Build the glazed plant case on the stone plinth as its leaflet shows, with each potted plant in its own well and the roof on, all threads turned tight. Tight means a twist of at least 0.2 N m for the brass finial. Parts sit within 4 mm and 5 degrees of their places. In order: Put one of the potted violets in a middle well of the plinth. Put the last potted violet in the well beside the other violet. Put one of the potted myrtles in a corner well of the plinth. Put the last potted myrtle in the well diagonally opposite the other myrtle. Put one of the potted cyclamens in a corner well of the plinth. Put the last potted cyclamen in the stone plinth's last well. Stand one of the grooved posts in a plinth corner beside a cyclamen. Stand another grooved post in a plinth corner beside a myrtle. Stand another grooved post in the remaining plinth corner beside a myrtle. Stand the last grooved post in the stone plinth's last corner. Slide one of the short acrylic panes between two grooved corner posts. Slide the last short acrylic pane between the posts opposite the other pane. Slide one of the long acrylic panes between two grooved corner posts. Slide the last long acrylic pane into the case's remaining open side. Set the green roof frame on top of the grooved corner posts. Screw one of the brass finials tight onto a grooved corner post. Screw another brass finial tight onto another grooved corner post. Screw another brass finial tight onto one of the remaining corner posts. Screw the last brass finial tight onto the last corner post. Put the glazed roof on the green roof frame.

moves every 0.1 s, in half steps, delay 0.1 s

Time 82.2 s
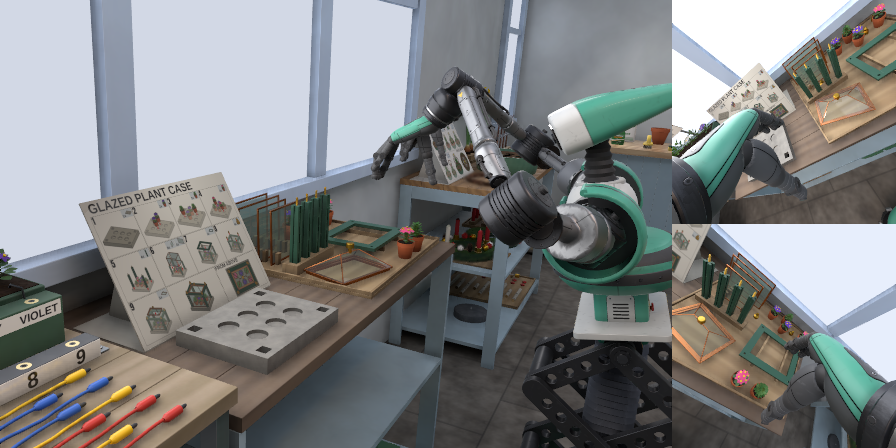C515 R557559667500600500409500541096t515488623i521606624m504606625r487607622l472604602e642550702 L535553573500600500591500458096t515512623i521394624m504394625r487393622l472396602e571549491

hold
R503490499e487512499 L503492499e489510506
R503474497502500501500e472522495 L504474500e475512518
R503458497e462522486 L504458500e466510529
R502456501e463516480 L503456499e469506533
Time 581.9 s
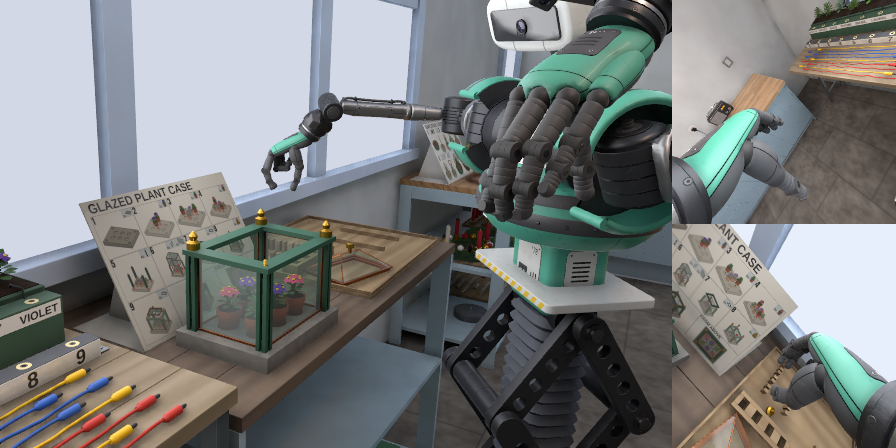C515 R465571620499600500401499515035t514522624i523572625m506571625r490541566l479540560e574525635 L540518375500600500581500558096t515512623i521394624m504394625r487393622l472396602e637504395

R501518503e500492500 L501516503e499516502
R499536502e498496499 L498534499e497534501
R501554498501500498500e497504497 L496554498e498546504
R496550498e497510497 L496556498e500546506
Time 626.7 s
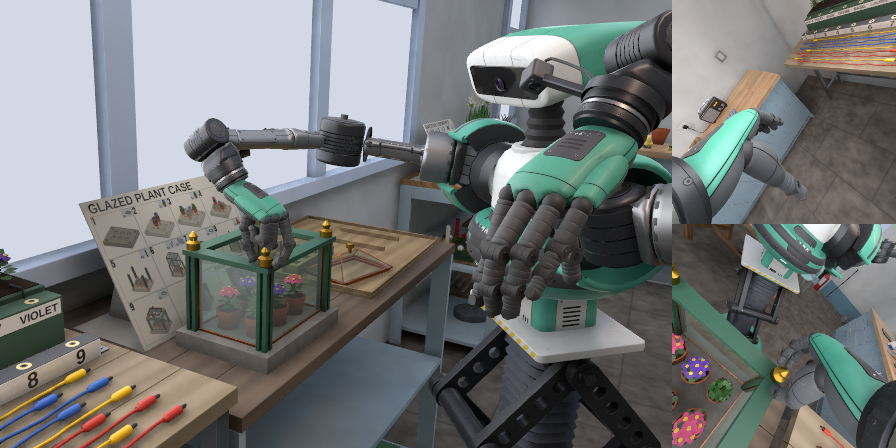C515 R469579503500600499596500471032t515523624i524570625m506571625r491540566l478539560e499536568 L540538375500600500581500558096t515512623i521394624m504394625r487393622l472396602e637524397

Rt500504500i500495500m501495500
R500500500503504499500
R500500500501512498500t500504500i500495500m500495500
R502500501500520500500t500504500i500495500m500495500
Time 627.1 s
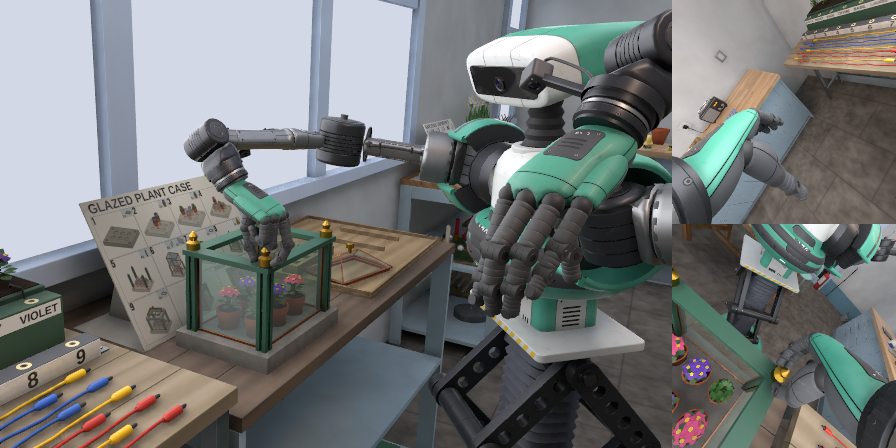C515 R469579503501600501595500469024t515527624i524566625m507566625r491540566l478539560e499536567 L540538375500600500581500558096t515512623i521394624m504394625r487393622l472396602e637524397

R501500503499536502500i500496500m500496500e505492539
R501500503500552500500t500501500i500499500m500499500
R499500502500580500500t501507498i499497499m500498499r500500498l501500499
R500500500500600500500t502513496i499494498m499495497r500500497l501500497e528496598
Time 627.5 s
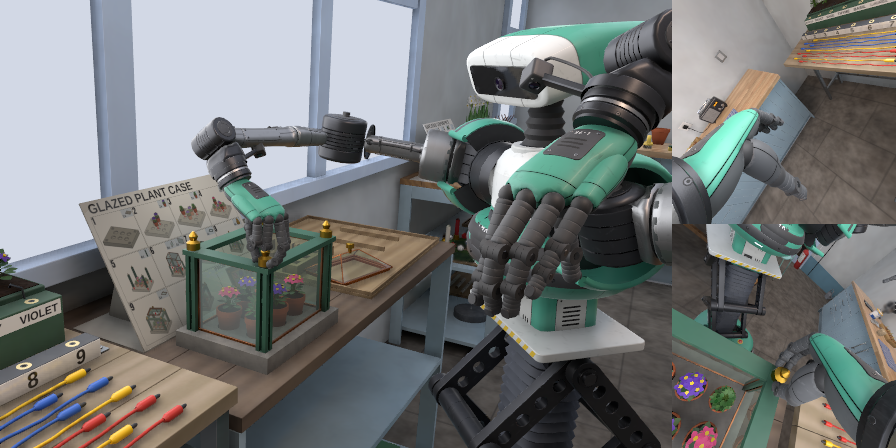C515 R469580503500600501583500444021t515528624i524564626m506563626r491540566l478539560e500535574 L540538375500600500581500558096t515512623i521394624m504394625r487393622l472396602e637523397

R499498502499612502500t502518494i499492497m499492496
R502498501499614502500t503518495i499491497r500500497l500500497e544476596
R502496501499614502500t503518495i498489497m500492498r500500497
R503496499499612502500l500500498e546454562
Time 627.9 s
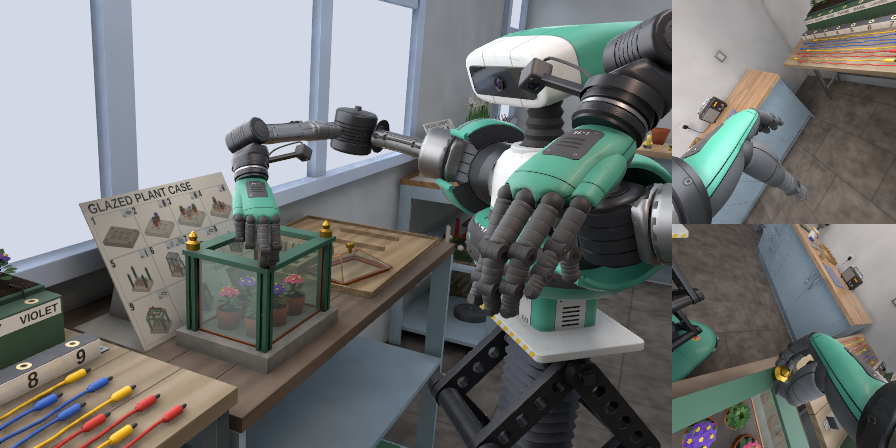C515 R469580503501600502521502402017t514531624i524563625m506562624r491540562l479539556e507533593 L540538375500600500581500558096t515512623i521394624m504394625r487393622l472396602e637524397

R501498498497604503500m500492497r499500497l501501498e540446540
R498498499497598503500t507517495l501501498
R494498500499594502500t509515495i496492497m500492497r500501497l500501498
R491498501502594501500t511514496i496495497m500492497l500500498e512440481
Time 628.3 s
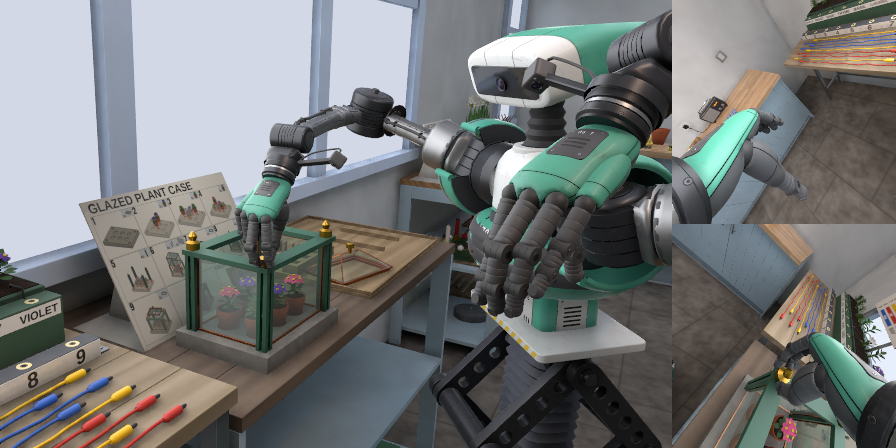C515 R471580503501600500453501412016t511531624i526560625m505565625r490540559l479540553e514523601 L540538375500600500581500558096t515512623i521394624m504394625r487393622l472396602e637524397

R493500501502592501500t504512496i498498499m500489496r500501498l500501498e500454470
R495498502501576503500t500514496i499496499m500488496r499501499
R497498501499556502500t497515495i499494498r499501499l500501499
R499498502500544500500t497516495i499493498m500488495r500502499
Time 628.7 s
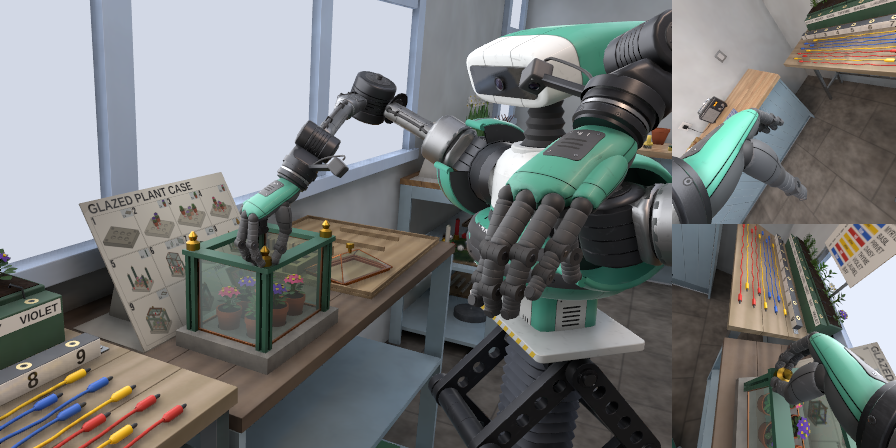C515 R469580503500600501413501450014t520532624i523559624m505563625r490541557l479541551e515515597 L540538375500600500581500558096t515512623i521394624m504394625r487393622l472396602e637524397

R499498502500540500500t496516495
R499498502502538501500e495478470
R499498502502540501500t496514495i499496498m501491496
R499498502500564500500t497513496i499497499
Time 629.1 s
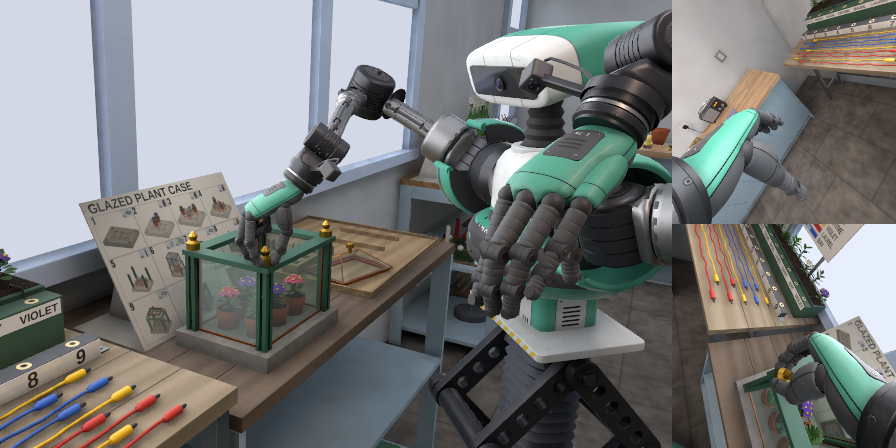C515 R469580503500600501403500475014t518532624i524558624m505563626r490543556l478542551e513512592 L540538375500600500581500558096t515512623i521394624m504394625r487393622l472396602e637524397

R499498502500592500500t497512496i499498499m500492496e483472415
R499500502500610500500m499490496
R501500503502616501500t498511497m499489496e483484389
R504498502501616498500t498512496i499496499m500488495
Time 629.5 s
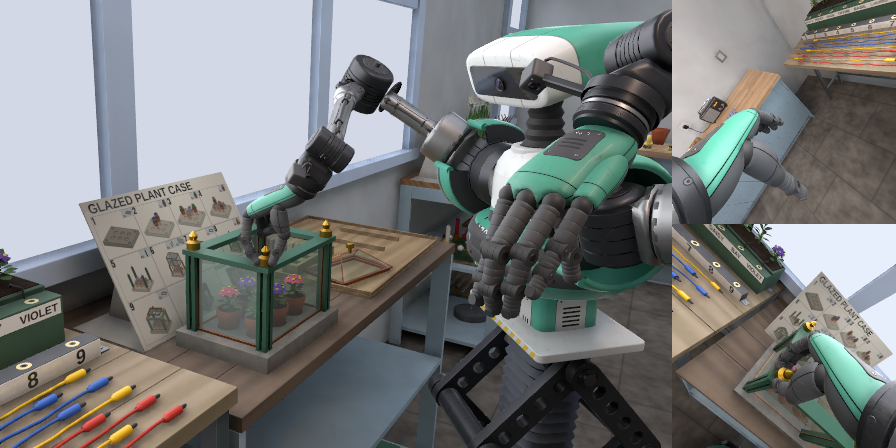C515 R469580503500600500407500538015t517532624i524559624m506564626r490543556l478542551e510507577 L540538375500600500581500558096t515512623i521394624m504394625r487393622l472396602e637524397

R504498502503610499500t498513496
R504498502502574501500
R504498502502532501500m500490496
Rt498512496i499497499
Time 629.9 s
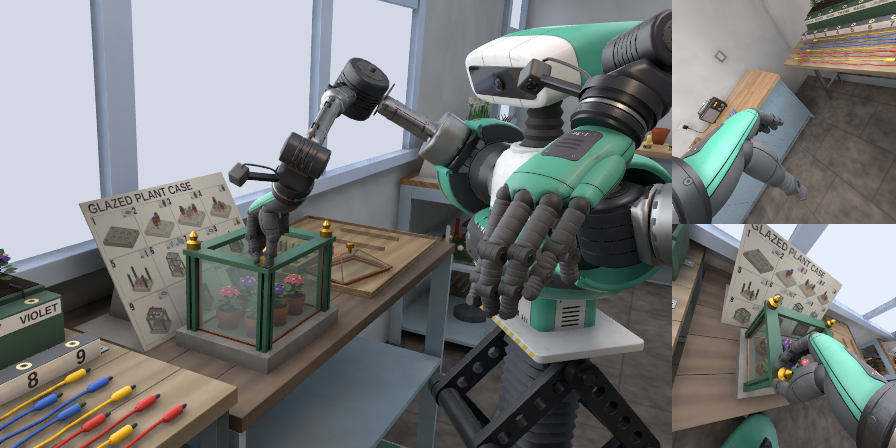C515 R469580503500600501447499585015t516532624i524559625m507564626r490543556l478542551e507509560 L539538375500600500581500558096t515512623i521394624m504394625r487393622l472396602e637524397

hold
Ri499498499
R502498501500500500500t498511496m499488495
Ri499497499
hold
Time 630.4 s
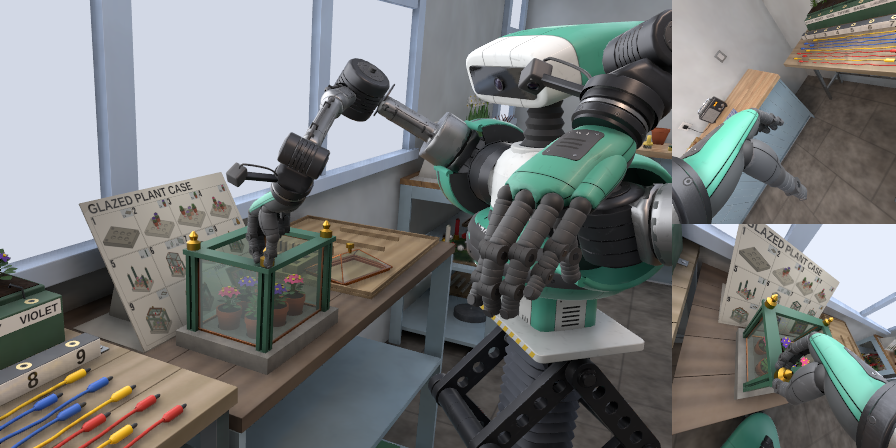C515 R469580503500600502449499586015t516532624i524560625m507564626r490543556l478542551e507509559 L540538375500600500581500558096t515512623i521394624m504394625r487393622l472396602e637524397

hold
R502498501500500500500
hold
hold
hold
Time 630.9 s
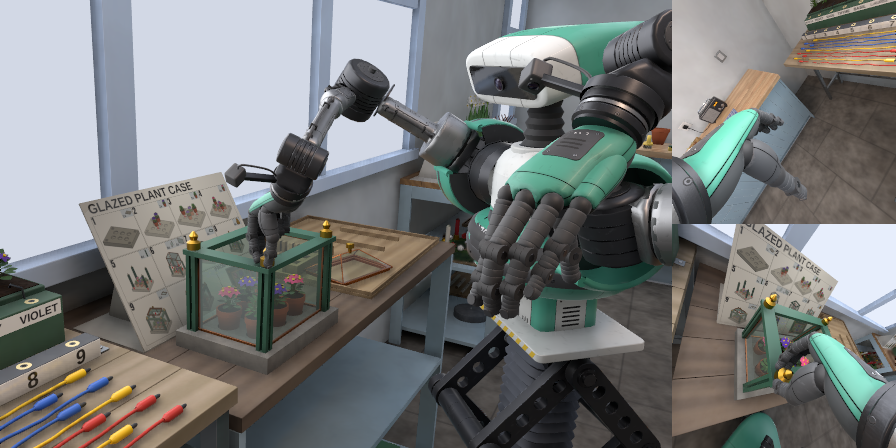C515 R469580503500600502450498586016t515531624i524559624m507564626r490543556l478542551e507509558 L540538375500600500581500558096t515512623i521394624m504394625r487393622l472396602e637524397

R502498501498494499500t499509498i500498500m499492497
R502498501498488499500t500503499i500499500m500497499
R502496501498476499500t500499500i500501500m500501500
R502494501498462499500t500499500
R500494500498430499500t499498500i500502500m500502500
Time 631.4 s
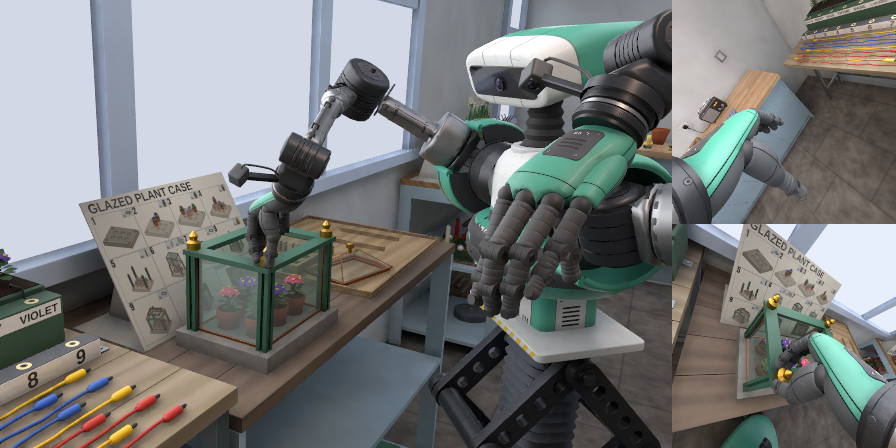C515 R469580503501600502444499583018t516530624i524560625m506565626r490543556l478542551e507509560 L540538375500600500581500558096t515512623i521394624m504394625r487393622l472396602e637524397

R500494500498400499500t499498500i500502500m500502500e515488584
R499496502498384499500t499495500i500507500m500505500r500499501l500499501
R501498503498380499500t499494500i500507500m500504499r500499502e520514612
R501500503498378499500t499495500i500506500r500498506l500498505
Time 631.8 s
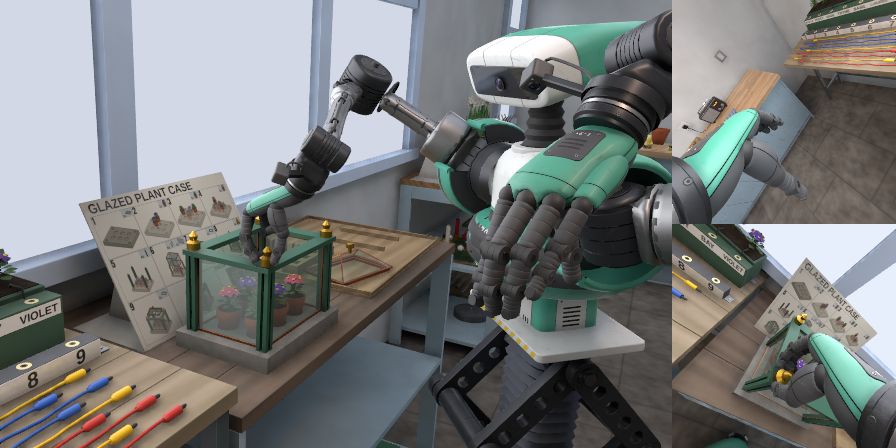C515 R469579503501600501407501537025t516526624i524564625m506568626r490543556l478541551e510507574 L540538375500600500581500558096t515512623i521394624m504394625r487393622l472396602e637524397

R502500501500380500500t500498500r500499504l500499504e524538608
R500500500497386501500t500501500l501498504
R500498500497390501500r500500502l501499504e519542569
R499498502498396499500
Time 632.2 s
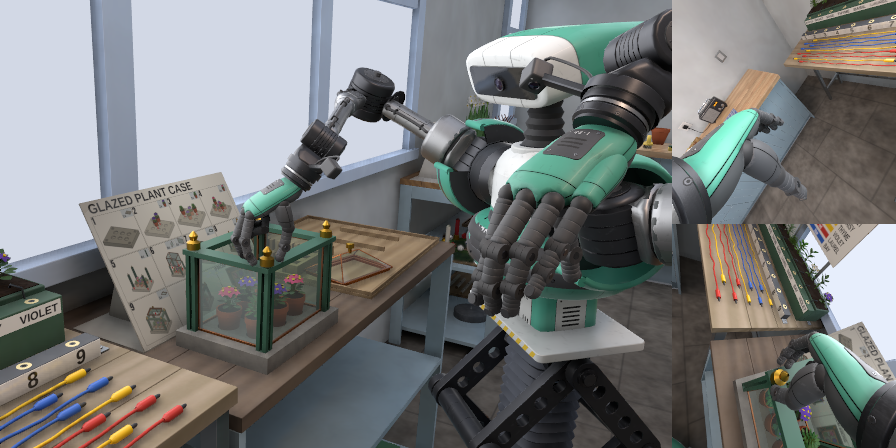C515 R469579503501600502409502458033t515522624i524570625m506571625r490541561l478539556e514514594 L540538375500600500581500558096t515512623i521394624m504394625r487393622l472396602e637524397

R499498502498400499500r500500502
R497500501496402498500r500500502
R497500501496402498500
R498500499498400499500r500500502l500500501
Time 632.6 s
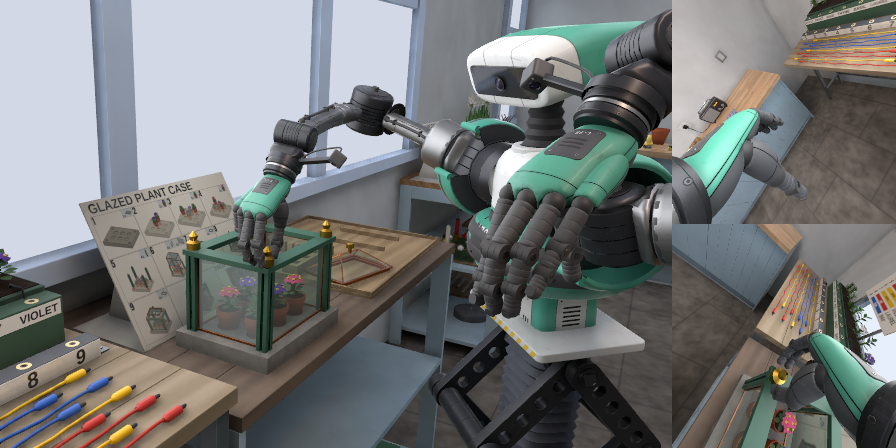C515 R469579503500600502458502409032t515523624i524570625m506571625r490541564l479539559e514523601 L540538375500600500581500558096t515512623i521394624m504394625r487393622l472396602e637524397

R500500500498394499500
R501500498498386499500
R501500498499382497500e454526412
R501500498499380497500
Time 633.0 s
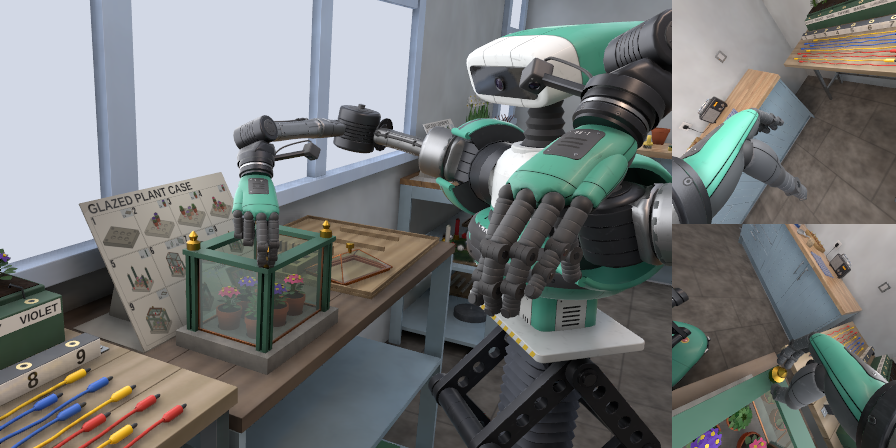C515 R469579503499600501528501404032t515523624i524570625m506571625r490541565l479539560e507533593 L540538375500600500581500558096t515512623i521394624m504394625r487393622l472396602e637524397

R500502500499380497500e466508388
R500506500501382498500
R502506501503416499500
R503502499503462499500
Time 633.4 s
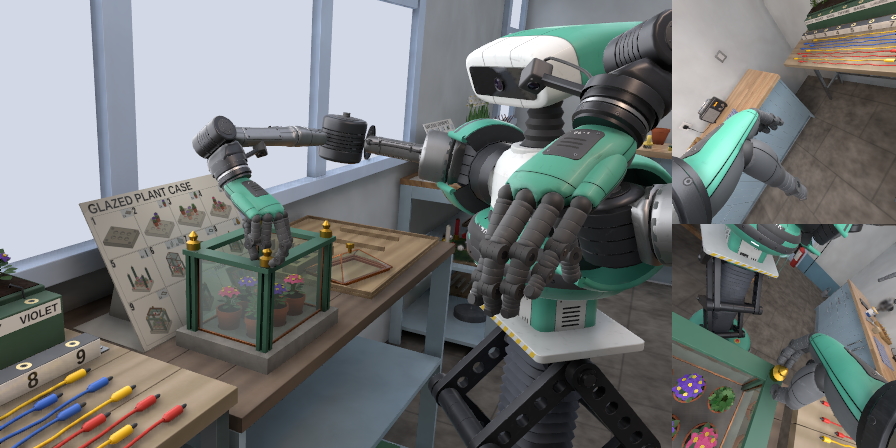C515 R469579503500600499590500455032t515523624i524570625m506571625r490541566l479539560e500536573 L540538375500600500581500558096t515512623i521394624m504394625r487393622l472396602e637524397

hold
hold
hold
Rt500504500i500497500m500496500
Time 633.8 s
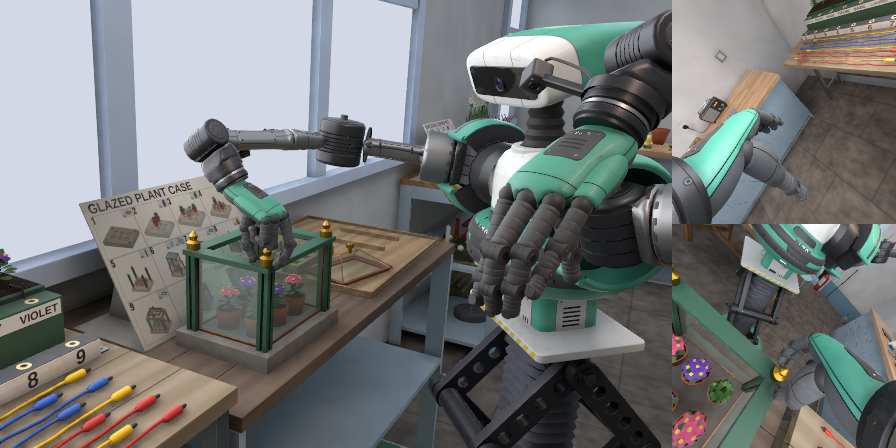C515 R469579503501600500596499471032t515523624i524570625m506571625r490541566l479539560e499536567 L540538375500600500581500558096t515512623i521394624m504394625r487393622l472396602e637524397

R500500500500504500500t500509500
R500500500500512500500t500504500i500496500m500496500
R500500500500520500500t500503500i500496500m500496500
R500500500500534500500t500498500i500501500m500496500e507496535
